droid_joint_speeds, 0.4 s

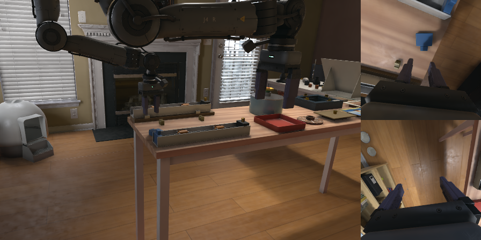R joints 23 1 6 77 -7 -100 1, 560 -284 251, 0 0 -100, 0 100 0, 94. L joints -6 2 0 87 -9 -81 108, 390 241 92, 0 0 -100, -99 -14 0, 41. Torso joints 663. Base. Camera 66 -801 399, 39 87 -30, 92 -40 3

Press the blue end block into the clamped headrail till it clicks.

[0.00, 0.00, 0.00, 0.00, 0.00, 0.00, 0.00, 0.00, 0.04, -0.01, -0.15, -0.25, 0.19, 0.20, 0.39, 0.56, 0.000, 0.000, 0.000, 0.000]
